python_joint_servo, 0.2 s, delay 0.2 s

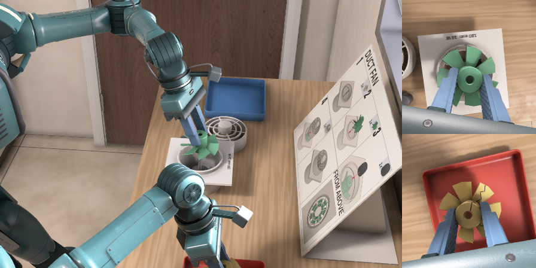R joints 67 43 -57 93 -121 92 43, 573 -256 82, 35 -2 -94, -5 -100 0, 31. L joints 88 29 -77 100 -106 87 47, 520 66 136, 34 -14 -93, -37 -93 0, 30. Torso joints 370. Base. Camera 546 -974 941, -2 79 -61, 100 3 1
right.servo_j([1.177, 0.758, -0.996, 1.617, -2.107, 1.611, 0.744])
right.gripper.move(0.031)
left.servo_j([1.531, 0.513, -1.349, 1.741, -1.853, 1.519, 0.820])
left.gripper.move(0.030)
torso.move(0.370)
base.move(0.000, 0.000, 0.000)

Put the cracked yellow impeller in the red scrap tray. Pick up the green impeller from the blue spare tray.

right.servo_j([1.165, 0.756, -1.001, 1.615, -2.118, 1.599, 0.754])
right.gripper.move(0.000)
left.servo_j([1.531, 0.514, -1.349, 1.741, -1.853, 1.520, 0.820])
left.gripper.move(0.000)
